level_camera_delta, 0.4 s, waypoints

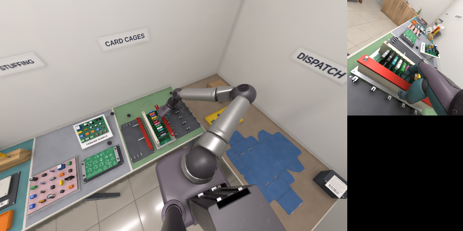R -68 736 445, -2 100 2, -88 -1 -47, 29, tips 15 25 125, 24 70 126, 7 68 125, -10 42 56, -22 42 51. Base. Camera 824, 0 84 55, 100 0 0

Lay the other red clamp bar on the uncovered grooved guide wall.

R439462474500499499516t500493500i500507500m499509501r500498506l500498506 B500500500
